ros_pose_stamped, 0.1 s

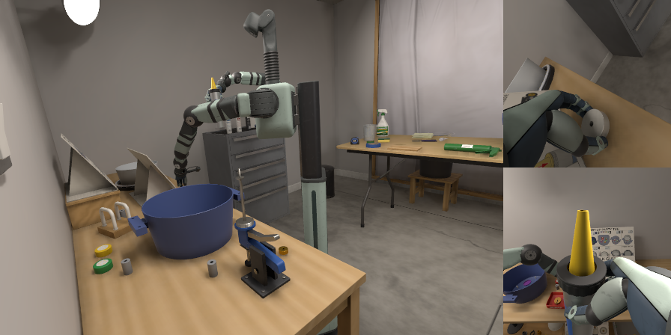R 402 -151 482, -39 66 -64, 87 50 -1, 46, tips 13 9 104, 17 68 105, 3 68 105, -11 64 102. L 587 4 12, -1 1 -100, -65 76 1, 39, tips 12 -13 104, 20 -64 105, 5 -64 105, -8 -34 49. Base. Camera -138 1181 433, 26 -93 -24, -96 -24 -10
right_pose: {position: {x: 0.4016, y: -0.1515, z: 0.4825}, orientation: {x: -0.455, y: -0.782, z: -0.209, w: 0.371}}
right_gripper: {position: 0.0461}
right_thumb: {thumb_x: 0.0126, thumb_y: 0.0090, thumb_z: 0.1044}
right_index: {index_x: 0.0173, index_y: 0.0675, index_z: 0.1054}
right_middle: {middle_x: 0.0031, middle_y: 0.0680, middle_z: 0.1053}
right_ring: {ring_x: -0.0111, ring_y: 0.0639, ring_z: 0.1022}
left_pose: {position: {x: 0.5875, y: 0.0038, z: 0.0124}, orientation: {x: 0.345, y: -0.939, z: -0.004, w: 0.001}}
left_gripper: {position: 0.0388}
left_thumb: {thumb_x: 0.0122, thumb_y: -0.0129, thumb_z: 0.1045}
left_index: {index_x: 0.0200, index_y: -0.0644, index_z: 0.1054}
left_middle: {middle_x: 0.0048, middle_y: -0.0642, middle_z: 0.1052}
left_ring: {ring_x: -0.0082, ring_y: -0.0336, ring_z: 0.0494}
base: {forward: 0.0000, left: 0.0000, turn_left: 0.000}

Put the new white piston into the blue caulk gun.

right_pose: {position: {x: 0.4015, y: -0.1515, z: 0.4831}, orientation: {x: -0.455, y: -0.782, z: -0.209, w: 0.371}}
right_gripper: {position: 0.0314}
right_thumb: {thumb_x: 0.0133, thumb_y: 0.0320, thumb_z: 0.1005}
right_index: {index_x: 0.0174, index_y: 0.0563, index_z: 0.1042}
right_middle: {middle_x: 0.0033, middle_y: 0.0596, middle_z: 0.1033}
right_ring: {ring_x: -0.0105, ring_y: 0.0612, ring_z: 0.1023}
left_pose: {position: {x: 0.5875, y: 0.0037, z: 0.0144}, orientation: {x: 0.345, y: -0.939, z: -0.005, w: 0.001}}
left_gripper: {position: 0.0235}
left_thumb: {thumb_x: 0.0128, thumb_y: -0.0258, thumb_z: 0.1024}
left_index: {index_x: 0.0192, index_y: -0.0566, index_z: 0.1043}
left_middle: {middle_x: 0.0046, middle_y: -0.0583, middle_z: 0.1040}
left_ring: {ring_x: -0.0082, ring_y: -0.0341, ring_z: 0.0487}
base: {forward: -0.0001, left: 0.0001, turn_left: 0.000}
